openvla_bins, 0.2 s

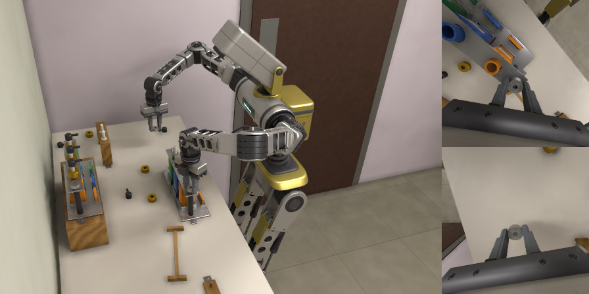R -292 -87 1964, -4 83 56, -86 26 -44, 29. L -107 143 1567, -4 83 56, 76 39 -53, 29. Base. Camera 1983, 3 -83 -56

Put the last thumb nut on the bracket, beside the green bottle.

142 135 101 129 103 112 42 128 128 128 128 128 128 42 128 128 128
